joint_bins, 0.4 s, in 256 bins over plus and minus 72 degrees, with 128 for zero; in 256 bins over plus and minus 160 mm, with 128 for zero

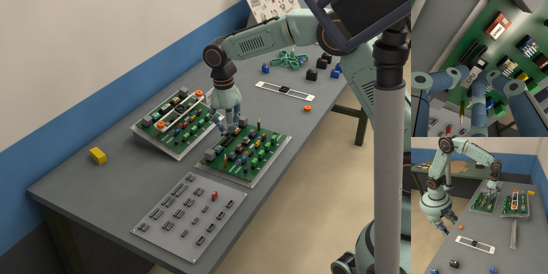R joints -18 19 86 -4 70 173, 462 151 71, -10 -3 -99, -89 -45 10, 7, tips 0 -23 146, 5 3 148, -5 2 147. Torso joints 154. Base. Camera -335 869 820, 64 -50 -59, -64 -76 -6

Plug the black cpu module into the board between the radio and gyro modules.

128 128 128 128 128 128 26 128 128 128 128 128 128 128 128 128 128 128 129 128
